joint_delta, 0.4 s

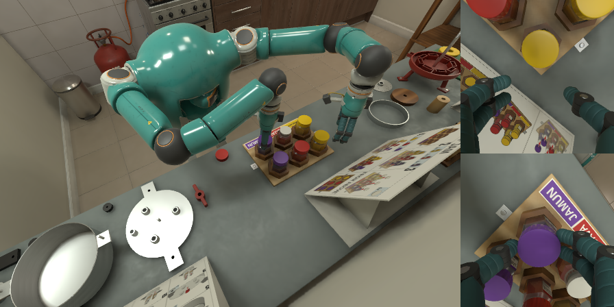R joints 119 19 -61 90 89 -104 -44, 412 119 892, -1 0 -100, -76 65 1, 43, tips 0 -29 146, 12 30 147, -12 31 147. L joints 98 82 -47 97 95 -104 -7, 531 327 931, 4 0 -100, -67 74 -3, 62, tips 0 40 145, 12 -38 146, -12 -39 147. Torso joints 353. Base. Camera 767 -181 1464, -53 24 -82, 49 87 -6

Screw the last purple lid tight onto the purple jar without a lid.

R492498508503492493908483t500525490i500480494m500477494 L500499500499500500500499t500500500i500500500m500500500
